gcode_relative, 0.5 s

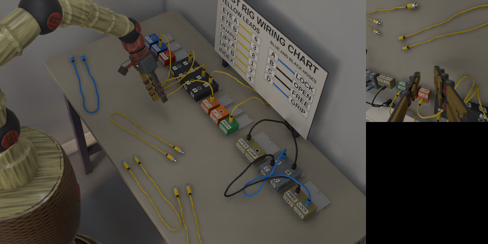R 515 305 139, 32 -27 -91, -42 82 -39, 33. Base. Camera 378 -916 1502, 11 62 -78, 99 -17 1

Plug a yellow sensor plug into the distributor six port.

G91 G1 X12.8 Y-54.9 Z-13.9 A10.8 B3.2 C-29.5 S32.9
